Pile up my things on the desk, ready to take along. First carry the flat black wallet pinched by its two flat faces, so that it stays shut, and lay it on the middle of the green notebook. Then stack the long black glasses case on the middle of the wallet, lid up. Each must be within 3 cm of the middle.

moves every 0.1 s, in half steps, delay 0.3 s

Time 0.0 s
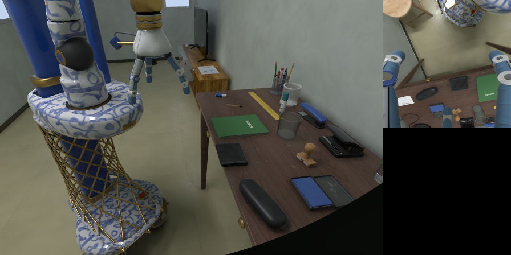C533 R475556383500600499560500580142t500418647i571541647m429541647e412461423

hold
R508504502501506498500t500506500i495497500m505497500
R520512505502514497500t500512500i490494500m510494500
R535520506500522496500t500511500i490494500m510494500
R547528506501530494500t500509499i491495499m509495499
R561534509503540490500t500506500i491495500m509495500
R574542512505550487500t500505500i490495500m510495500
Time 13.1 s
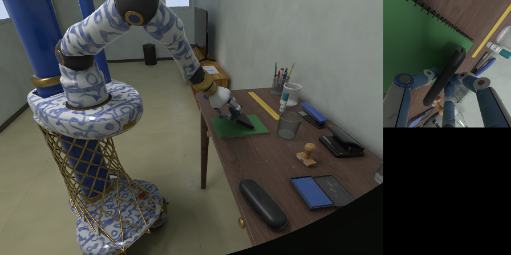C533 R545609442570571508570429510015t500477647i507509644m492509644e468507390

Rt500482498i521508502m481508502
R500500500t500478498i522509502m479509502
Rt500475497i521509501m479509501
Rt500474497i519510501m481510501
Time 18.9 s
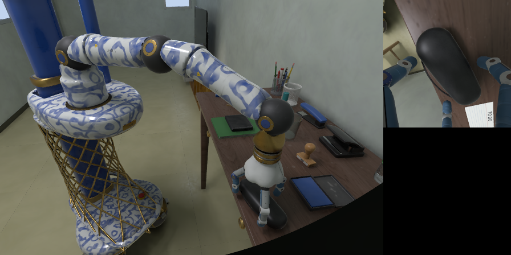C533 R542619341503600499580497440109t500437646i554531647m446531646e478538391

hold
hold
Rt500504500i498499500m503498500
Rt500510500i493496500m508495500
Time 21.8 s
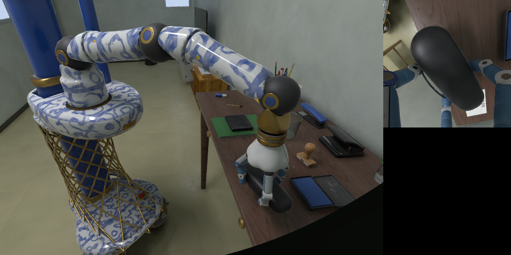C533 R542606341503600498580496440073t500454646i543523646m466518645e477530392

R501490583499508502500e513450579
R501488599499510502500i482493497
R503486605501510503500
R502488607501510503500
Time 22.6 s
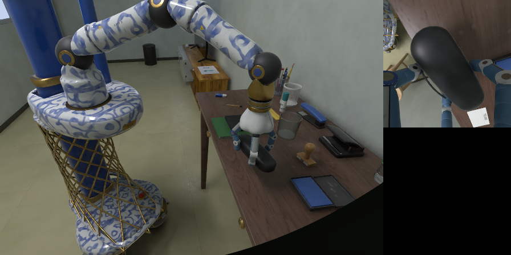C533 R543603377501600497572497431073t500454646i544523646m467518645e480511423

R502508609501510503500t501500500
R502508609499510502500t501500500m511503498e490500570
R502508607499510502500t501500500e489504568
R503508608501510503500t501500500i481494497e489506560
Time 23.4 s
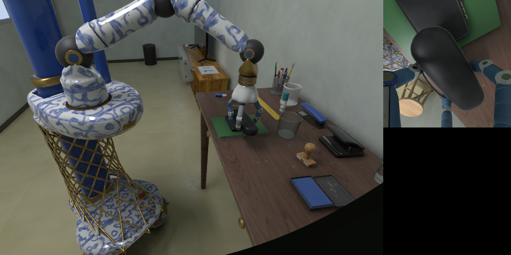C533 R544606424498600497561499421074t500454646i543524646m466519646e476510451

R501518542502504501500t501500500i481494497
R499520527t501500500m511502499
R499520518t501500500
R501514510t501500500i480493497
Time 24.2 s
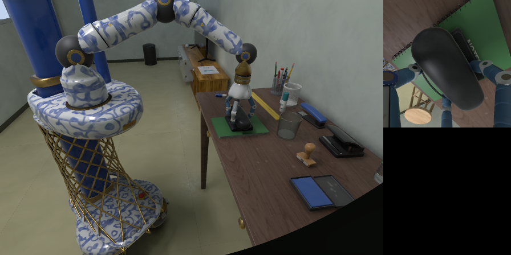C533 R545613441497600497557500418074t500453647i543525646m465519646e475515459

Rt501500500
Rt501500500i485495498m508499499
Ri495498500m503500500
Ri501500500m500501500
Rt500499500i501501500m499502500
Rt500498500i501501500m499502500
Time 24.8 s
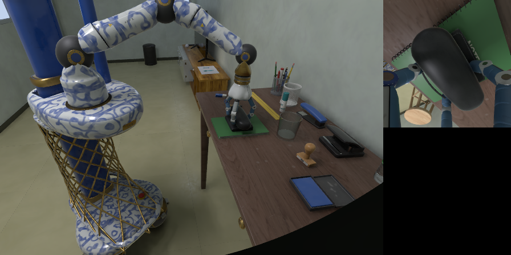C533 R545613442497600497557499418075t500453647i543525646m465518646e475515459

Rt500497500i501501500m498502500
Rt500493500i504502500m494505500
Rt500489500i510505500m484512500
Rt500485500i513508500m482512500
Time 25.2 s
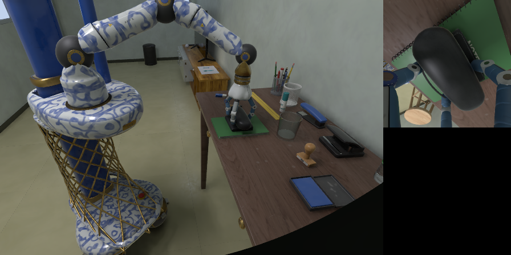C533 R545613442497600497557499418079t500451647i545526647m463519646e475515459

Rt500487500i512507500m484510500
Rt500492500i506504500
Ri501500500
hold
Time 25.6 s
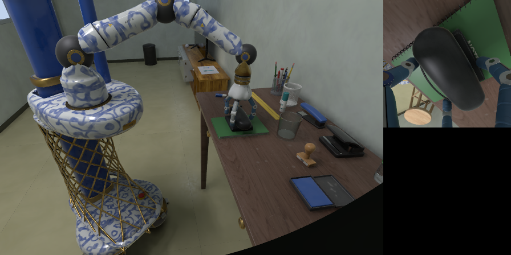C533 R545613441497600497557500418112t500436647i557533647m446531647e475515459

hold
R500498500
R500488500
R498476499
R496458500
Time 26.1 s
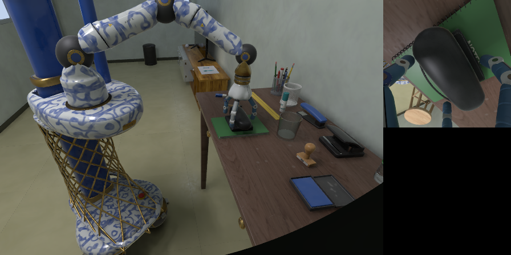C533 R545613442497600497557500418118t500433647i559534647m442533647e475515459

R496444500
R487432499
R477426501e466452511
R468424500
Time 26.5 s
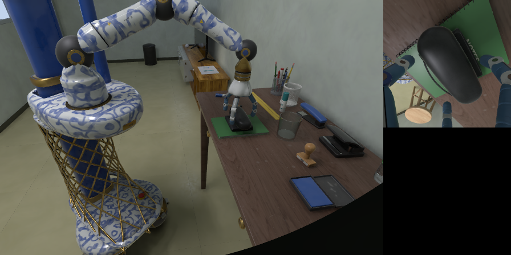C533 R544606442497600497558499418118t500433647i559533647m442533647e473509459

R464428498
R469442498499500502500
R477460501
R488478500
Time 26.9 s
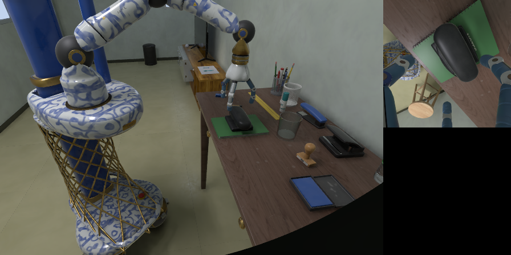C533 R539590441498600497557499418118t500433647i559533647m442533647e465498460

hold
hold
hold
hold
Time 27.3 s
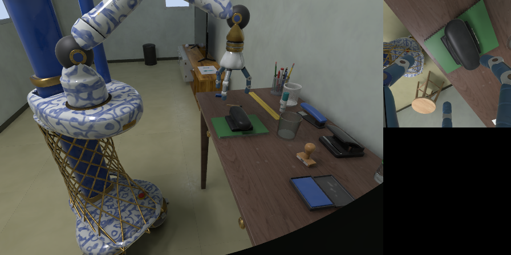C533 R535583441497600497558499418118t500433647i559533647m442533647e462494461

hold
hold
hold
hold
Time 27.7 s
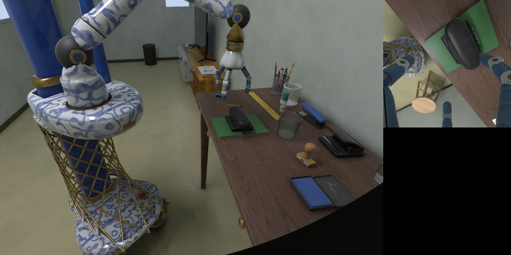C533 R535583441497600497558499418118t500433647i559533647m442533647e462494461

hold
hold
hold
hold
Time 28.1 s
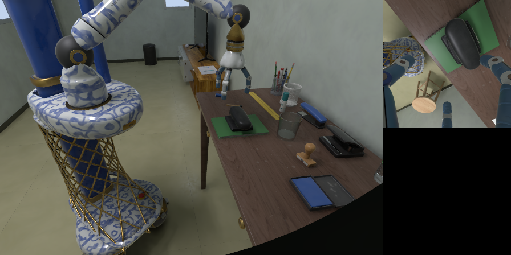C533 R535583441497600497558499418118t500433647i559533647m442533647e462494461

hold
hold
hold
hold
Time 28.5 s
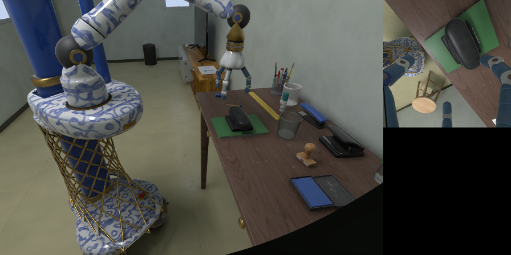C533 R535583441497600497558499418118t500433647i559533647m442533647e462494461

done
